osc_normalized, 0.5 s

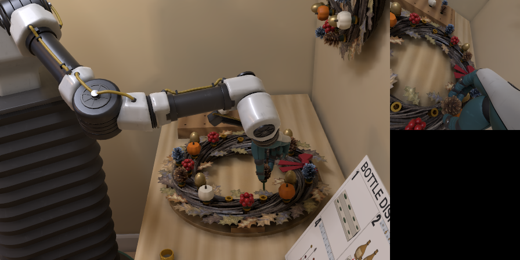R 416 -565 105, 0 0 -100, 77 64 0, 27, tips 16 25 124, 23 67 125, 6 68 125, -10 43 56, -22 42 51. Base. Camera -129 -1324 721, 39 79 -47, 88 -47 -6

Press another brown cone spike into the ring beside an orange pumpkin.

[-0.009, -0.006, -0.237, 0.000, 0.000, 0.000, 0.75, 0.000, 0.000, 0.000, 0.000, 0.000, 0.000, 0.000, 0.000, 0.000, 0.000, 0.000, 0.000, 0.000, 0.000, 0.000, 0.000, 0.000, 0.000]
